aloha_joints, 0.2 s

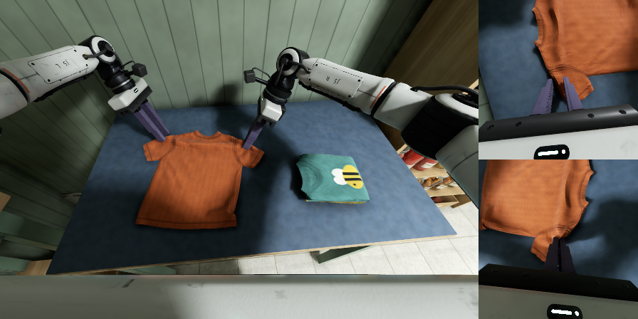R joints 77 18 -83 61 -77 80 -42, 529 -26 26, -19 39 -90, 97 -9 -24, 3. L joints 85 32 -97 45 -64 86 -83, 569 255 28, -18 -35 -92, -98 7 16, 25. Torso joints 322. Base. Head 0 54. Camera 143 0 481, 58 0 -81, 0 -100 0
[1.478, 0.560, -1.696, 0.779, -1.115, 1.502, -1.443, 0.20, 1.344, 0.307, -1.446, 1.060, -1.349, 1.390, -0.739, 0.02, 0.322, 0.000, 0.000, 0.000, -0.002, 0.950]

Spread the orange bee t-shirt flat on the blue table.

[1.481, 0.572, -1.691, 0.802, -1.127, 1.465, -1.437, 0.20, 1.344, 0.306, -1.445, 1.059, -1.348, 1.391, -0.740, 0.00, 0.322, 0.000, 0.000, 0.000, -0.001, 0.950]
